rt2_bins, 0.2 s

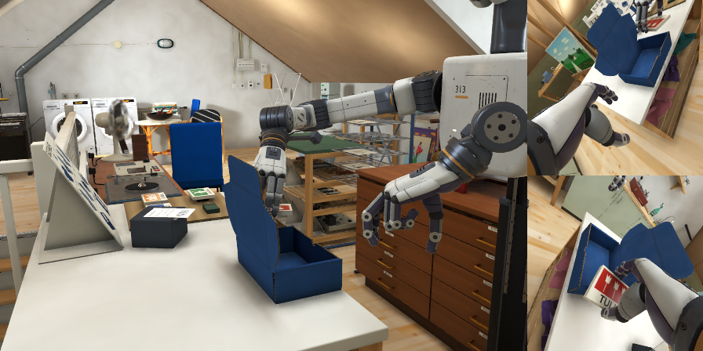R 601 -122 969, 19 0 -98, 36 93 7, 67, tips 15 6 124, 23 88 126, 6 88 125, -10 43 56, -22 42 50. L 524 253 1002, 7 -6 -100, -79 61 -9, 72, tips 15 -3 125, 24 -90 126, 6 -91 125, -10 -40 66, -22 -39 59. Base. Camera 969 810 1264, -34 -91 -22, -93 36 -3

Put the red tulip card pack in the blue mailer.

0 132 171 118 123 131 164 115 128 128 128 128 128 128 128 128 128 128 128 128 128 128 128 128 128 128 128 128 128 63 128 128 128 128 128 128 128 128 128 128 128 128 128 128 128 128 128 128
